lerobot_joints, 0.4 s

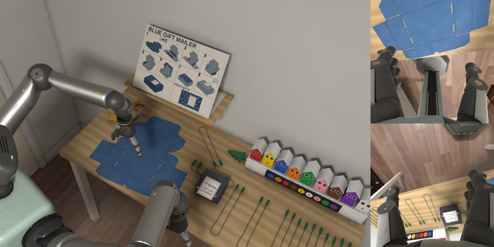R joints -16 130 13 124 -61 27 51, 417 -385 1000, 0 0 -100, 0 100 0, 126, tips 0 -75 145, 23 74 147, 0 74 147, -23 74 147. L joints 120 11 -114 87 -74 30 -107, 558 46 1013, 0 0 -100, 0 -100 0, 126, tips 0 76 145, 23 -74 147, 0 -74 147, -23 -74 147. Torso joints 687. Base. Camera 17 -763 2243, 49 44 -75, 69 -72 3
{"right_j1.pos": -16.3, "right_j2.pos": 129.6, "right_j3.pos": 13.1, "right_j4.pos": 123.9, "right_j5.pos": -61.2, "right_j6.pos": 26.5, "right_j7.pos": 51.3, "right_grip.pos": 100, "right_thumb_x.pos": 0.0, "right_thumb_y.pos": -75.3, "right_thumb_z.pos": 145.1, "right_index_x.pos": 23.0, "right_index_y.pos": 73.6, "right_index_z.pos": 146.8, "right_middle_x.pos": 0.0, "right_middle_y.pos": 73.6, "right_middle_z.pos": 146.8, "right_ring_x.pos": -23.0, "right_ring_y.pos": 73.6, "right_ring_z.pos": 146.8, "left_j1.pos": 120.1, "left_j2.pos": 11.3, "left_j3.pos": -113.8, "left_j4.pos": 86.7, "left_j5.pos": -74.4, "left_j6.pos": 30.2, "left_j7.pos": -106.7, "left_grip.pos": 100, "left_thumb_x.pos": 0.0, "left_thumb_y.pos": 75.8, "left_thumb_z.pos": 144.9, "left_index_x.pos": 23.0, "left_index_y.pos": -74.1, "left_index_z.pos": 146.5, "left_middle_x.pos": 0.0, "left_middle_y.pos": -74.1, "left_middle_z.pos": 146.5, "left_ring_x.pos": -23.0, "left_ring_y.pos": -74.1, "left_ring_z.pos": 146.5, "t1.pos": 686.5, "forward.pos": 0.0, "left.pos": 0.0, "turn_left.pos": 0.0}

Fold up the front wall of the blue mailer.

{"right_j1.pos": -16.2, "right_j2.pos": 129.4, "right_j3.pos": 12.9, "right_j4.pos": 123.8, "right_j5.pos": -61.2, "right_j6.pos": 26.6, "right_j7.pos": 51.1, "right_grip.pos": 100, "right_thumb_x.pos": 0.0, "right_thumb_y.pos": -75.3, "right_thumb_z.pos": 145.1, "right_index_x.pos": 23.0, "right_index_y.pos": 73.6, "right_index_z.pos": 146.8, "right_middle_x.pos": 0.0, "right_middle_y.pos": 73.6, "right_middle_z.pos": 146.8, "right_ring_x.pos": -23.0, "right_ring_y.pos": 73.6, "right_ring_z.pos": 146.8, "left_j1.pos": 120.1, "left_j2.pos": 11.1, "left_j3.pos": -113.8, "left_j4.pos": 86.6, "left_j5.pos": -74.6, "left_j6.pos": 30.4, "left_j7.pos": -106.7, "left_grip.pos": 100, "left_thumb_x.pos": 0.0, "left_thumb_y.pos": 75.8, "left_thumb_z.pos": 144.9, "left_index_x.pos": 23.0, "left_index_y.pos": -74.1, "left_index_z.pos": 146.5, "left_middle_x.pos": 0.0, "left_middle_y.pos": -74.1, "left_middle_z.pos": 146.5, "left_ring_x.pos": -23.0, "left_ring_y.pos": -74.1, "left_ring_z.pos": 146.5, "t1.pos": 686.6, "forward.pos": -1.6, "left.pos": -8.1, "turn_left.pos": 1.5}
